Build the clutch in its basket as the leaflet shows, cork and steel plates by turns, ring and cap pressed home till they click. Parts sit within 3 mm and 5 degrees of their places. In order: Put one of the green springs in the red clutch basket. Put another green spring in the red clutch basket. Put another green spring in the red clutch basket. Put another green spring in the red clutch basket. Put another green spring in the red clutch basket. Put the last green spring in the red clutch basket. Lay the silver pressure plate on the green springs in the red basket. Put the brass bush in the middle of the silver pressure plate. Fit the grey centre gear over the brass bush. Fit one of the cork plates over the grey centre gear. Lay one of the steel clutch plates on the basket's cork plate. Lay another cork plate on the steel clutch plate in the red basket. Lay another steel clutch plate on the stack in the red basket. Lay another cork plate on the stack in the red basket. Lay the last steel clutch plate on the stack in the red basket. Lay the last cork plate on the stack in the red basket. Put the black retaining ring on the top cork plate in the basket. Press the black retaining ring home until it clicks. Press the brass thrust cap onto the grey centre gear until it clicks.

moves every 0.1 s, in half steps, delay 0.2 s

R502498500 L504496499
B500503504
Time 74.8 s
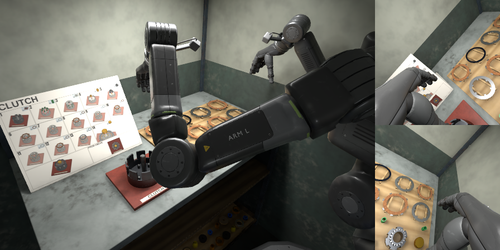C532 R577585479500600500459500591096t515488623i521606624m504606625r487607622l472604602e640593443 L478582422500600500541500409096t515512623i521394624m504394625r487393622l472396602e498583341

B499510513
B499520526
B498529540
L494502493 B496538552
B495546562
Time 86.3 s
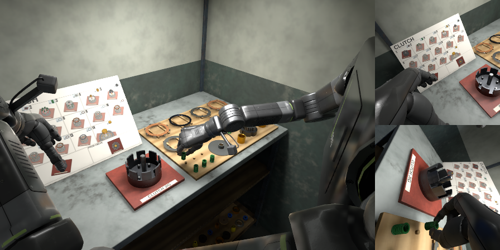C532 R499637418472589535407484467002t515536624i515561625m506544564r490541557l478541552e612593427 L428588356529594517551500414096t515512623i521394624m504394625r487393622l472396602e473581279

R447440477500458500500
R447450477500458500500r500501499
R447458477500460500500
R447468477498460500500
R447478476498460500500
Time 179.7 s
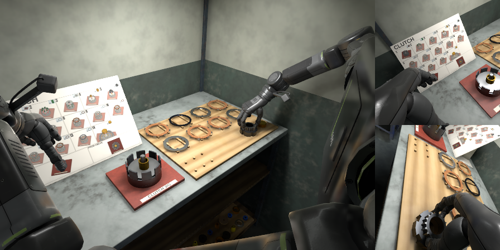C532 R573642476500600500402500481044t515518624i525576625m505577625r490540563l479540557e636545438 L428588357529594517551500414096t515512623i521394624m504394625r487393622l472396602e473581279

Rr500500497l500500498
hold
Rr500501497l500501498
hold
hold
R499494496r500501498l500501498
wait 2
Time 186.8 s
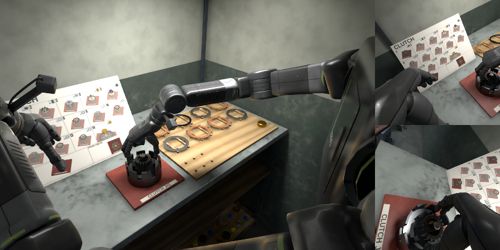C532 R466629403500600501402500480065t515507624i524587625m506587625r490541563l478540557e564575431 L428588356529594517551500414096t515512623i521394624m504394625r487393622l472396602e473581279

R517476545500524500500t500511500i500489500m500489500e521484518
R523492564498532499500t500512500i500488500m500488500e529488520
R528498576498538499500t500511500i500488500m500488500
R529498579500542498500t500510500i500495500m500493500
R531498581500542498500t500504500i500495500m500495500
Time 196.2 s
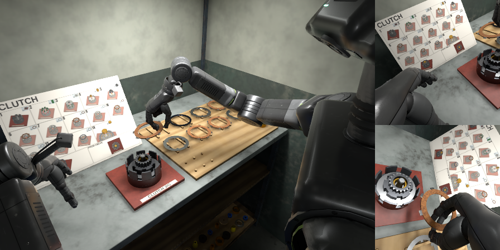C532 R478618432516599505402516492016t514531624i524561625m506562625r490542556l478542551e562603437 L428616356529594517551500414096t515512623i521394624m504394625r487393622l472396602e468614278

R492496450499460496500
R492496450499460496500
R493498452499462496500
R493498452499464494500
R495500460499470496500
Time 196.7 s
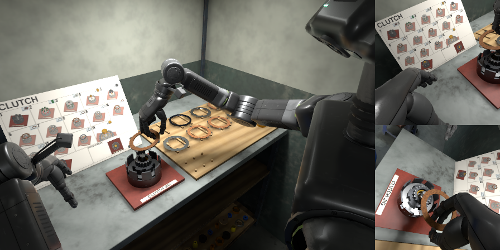C532 R476618420518598510411520459016t514531624i524561625m506562625r490542556l478542551e555602434 L428616356529594517551500414096t515512623i521394624m504394625r487393622l472396602e468614278

R497504470500478498500
R500518482500486498500
R500526492
R501522498500498500500
hold
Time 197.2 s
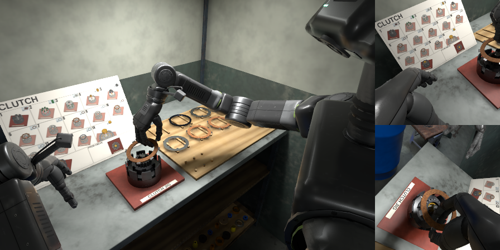C532 R474619411518597514424523439016t514531624i524561625m506562625r490542556l478542551e550602431 L428616356529594517551500414096t515512623i521394624m504394625r487393622l472396602e468614278

hold
hold
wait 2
R502498501
hold
hold
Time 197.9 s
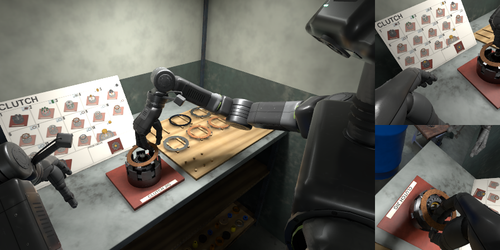C532 R474623411518597514425523438016t514531624i524561625m506562625r490542556l478542551e550603431 L428616356530594517551500414096t515512623i521394624m504394625r487393622l472396602e468614278

hold
R504504499
R504512499
R504514499
R502512500t501510498i499495499m500496499
Rt500503499i500498499m500499499
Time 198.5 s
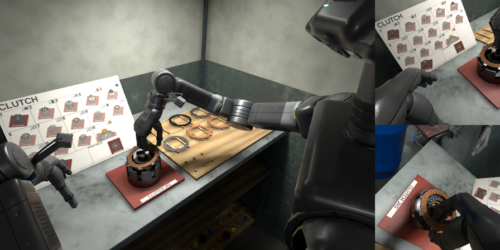C532 R475624411518597514425523438016t514531624i524561625m506562625r490542556l478542551e551604431 L428616356530594517551500414096t515512623i521394624m504394625r487393622l472396602e468614278

R501502498t500499500i500501500m500501500
Rt500498500
Rt500498500i500502500m500502500
Rt500498500i500503500m500502500
Rt500498500m500502500
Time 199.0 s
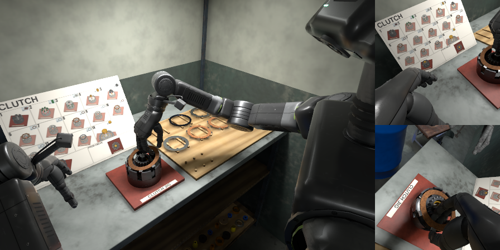C532 R475626411518597514425523438019t514529624i524563625m506564625r490542556l478542551e552605431 L428616356529594517551500414096t515512623i521394624m504394625r487393622l472396602e468614278

Ri500503500r500500503l500499502
Rt501499500m500501500r500499504l501497503
Rt501499500m500501500r500497504l500498505
Rr500500504l500499503
Rr500500504l500500502
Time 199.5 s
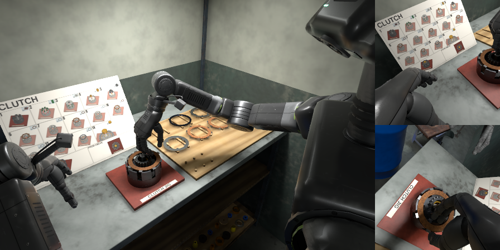C532 R475626411518597514425523438024t514527624i524567625m506566625r490542559l479540554e552605430 L428616356530594517551500414096t515512623i521394624m504394625r487393622l472396602e468614278

Rr500500504l501500502
Rr500499503
R502498500499500502500r500500502
R504498501495500505500r500500502l500500502
R507500503491500512500
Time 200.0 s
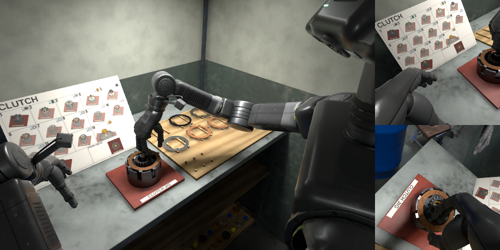C532 R475626411518597514425523438025t515527624i524567625m506567625r490540565l479539558e552605430 L428616356530594517551500414096t515512623i521394624m504394625r487393622l472396602e468614278

R507500504484498520500
R509500504479498525500
R510500506476498528500
R510502506476498528500
R510504506476498528500
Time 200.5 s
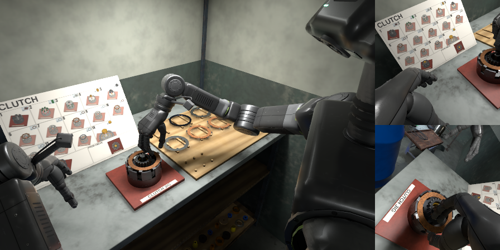C532 R475626411503600502423504436025t515527624i524567625m506567625r490540566l479539559e558610432 L428616356530594517551500414096t515512623i521394624m504394625r487393622l472396602e468614278

R509504504477498526500
R509502504481498523500
R507504503482498521500
R505506503480500521500
R503508503482500521500
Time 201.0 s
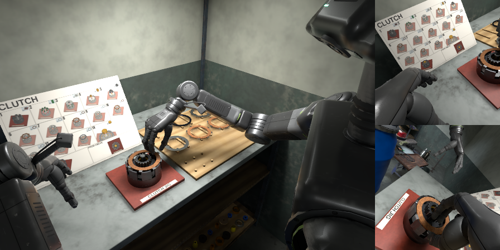C532 R476627412481597483427474437025t515527624i524567625m506567625r490540566l479539559e570618431 L428616356530594517551500414096t515512623i521394624m504394625r487393622l472396602e468614278

R503506503487500515500
R500502500492500510500
R497500495
R493498489
R493498487
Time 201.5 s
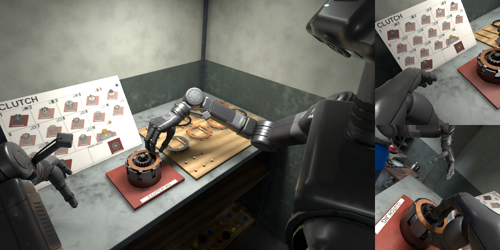C532 R476629412468591472432458441025t515527624i524567625m506567625r490540566l479539559e576624428 L428616356529594517551500414096t515512623i521394624m504394625r487393622l472396602e468614278

R495496489
hold
hold
hold
R500484500501500498500
R500468498503502495500
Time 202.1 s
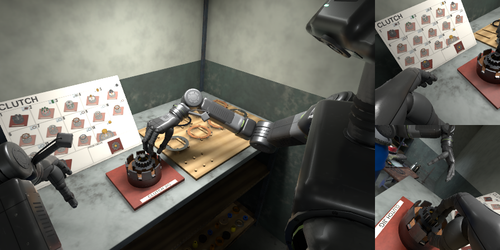C532 R475629410468591472432458441025t515527624i524567625m506567625r490540566l479539559e575625427 L428616356529594517551500414096t515512623i521394624m504394625r487393622l472396602e468614278

R500464498510506489500
R499472496516510482500
R499478496518510479500
R502482500514512480500t500502500i500497500m500498500
R513488513509518486500t500503500i499498500m500499500
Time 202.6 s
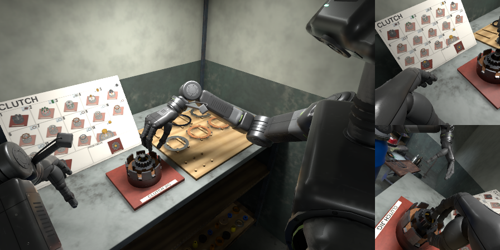C532 R474623410475595481425469441025t515527624i524567625m506567625r490540566l479539559e572620430 L428616356529594517551500414096t515512623i521394624m504394625r487393622l472396602e468614278

R527492528504526489500t501507498i499496499m500497499r500500498l500500498
R539494542500534492500t500499500i500499500m500500501r499500500l501500500
R544496549498538492500t500504499i500497499m500498499r500500499
R545500551498540492500t499498501i500501500m500500501r500500501l500500501
R545500551498540492500t500501500i500499500m500498499
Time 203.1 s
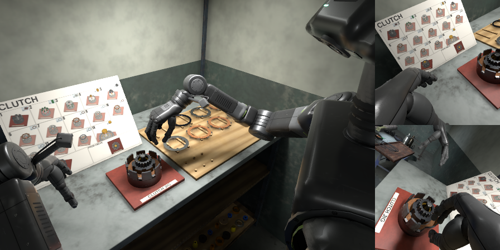C532 R480621417484598489412481457019t515530623i524564625m506565625r490540565l479539559e574616434 L428616356530594517551500414096t515512623i521394624m504394625r487393622l472396602e468614278

R543506550498540492500t501505499i500498500m500497499r500500498l500500498
R542512548500540492500t500501500i500501500m500499500r499500500l501500500
R542520548502538489500t500498501m500501501r500500501
R540526546503538487500r500500501
R537536545503538485500i500501501l500500501
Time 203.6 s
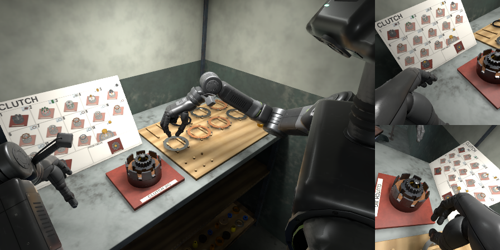C532 R491623430487599493401487491015t515533623i523562625m506563624r490540565l479539558e588615437 L428616356530594517551500414096t515512623i521394624m504394625r487393622l472396602e468614278

R536542541502538483500
R534544539504536483500
R531540536505532485500
R523532527503524487500
R516522517502516491500
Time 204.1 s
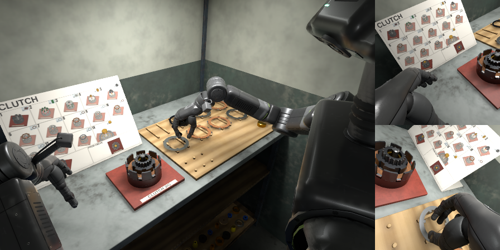C532 R501633441499600498403500523020t515530624i523564626m506564625r490540566l479539560e597615437 L428616356529594517551500414096t515512623i521394624m504394625r487393622l472396602e468614278

R508508508
hold
R501496498502500500500
hold
R500498498
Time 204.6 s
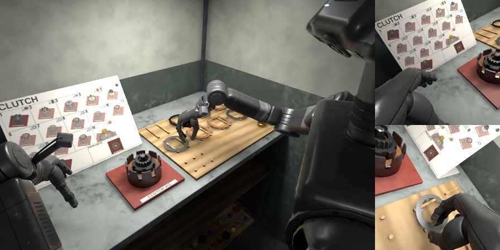C532 R504637445504600498405504532020t515530624i523564626m506564625r490540566l479539560e598615437 L428616356529594517551500414096t515512623i521394624m504394625r487393622l472396602e468614278

R500502498
R501512498
R501522498
R502530500
R501532498
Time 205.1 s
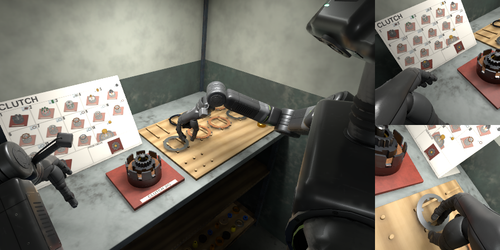C532 R504639445504600499406504532020t515530624i523564626m506564625r490540566l479539560e599615437 L428616356529594517551500414096t515512623i521394624m504394625r487393622l472396602e468614278

R501526498
R501516496500502500500
R499506494500506500500
R498502492500508500500
R497502488500510500500
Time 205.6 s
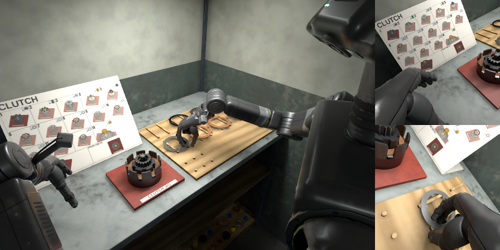C532 R504645445504600499406504533019t515530624i523564626m506564625r490540566l479539560e600617435 L428616356529594517551500414096t515512623i521394624m504394625r487393622l472396602e468614278

R499502488500510500500
R499502488500510500500m500502501
R497502488500508498500i500500499
R497502486500510498500
R497502486498510499500m501503502
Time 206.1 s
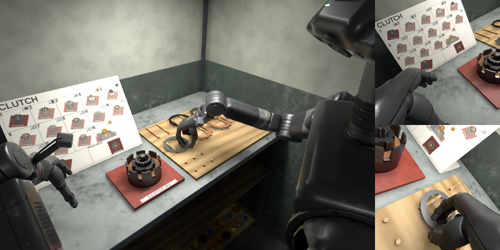C532 R503646443503600499409503541019t515530624i523564626m506563624r490540566l479539560e599619434 L428616356529594517551500414096t515512623i521394624m504394625r487393622l472396602e468614278

R497500488498510500500
R497500488500508500500i500500501m501503502
R495502489500508500500
R496502491500506500500m500503501
hold
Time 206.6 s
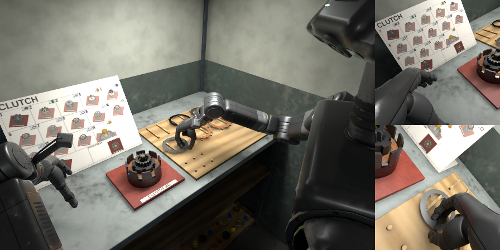C532 R502646441504600499412504548019t515529624i524564625m506564625r490540566l479539560e597621433 L428616356529594517551500414096t515512623i521394624m504394625r487393622l472396602e468614278

hold
Ri500501500
hold
hold
R502500500500498498500
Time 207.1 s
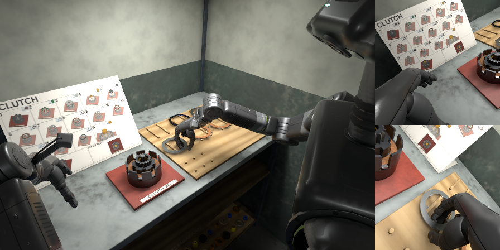C532 R501646440503600499413504550021t515529624i524564626m506566626r490540566l479539560e596622433 L428616356530594517551500414096t515512623i521394624m504394625r487393622l472396602e468614278

R500498500500496498500m501499500
R497498503500494500500m500498499
R495498503500492500500m500498499
R497502503500494500500
R500506500m500499500
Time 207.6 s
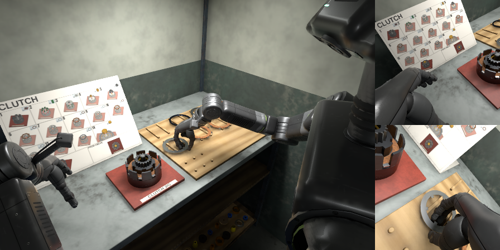C532 R501646441504600498412505547021t515529624i524565626m507566626r490540566l479539560e595621433 L428616356529594517551500414096t515512623i521394624m504394625r487393622l472396602e468614278

R501506498
hold
hold
Rt500503500i500497500m500497500
Rt500505500i500495500m500495500
Rt500505500m500494500
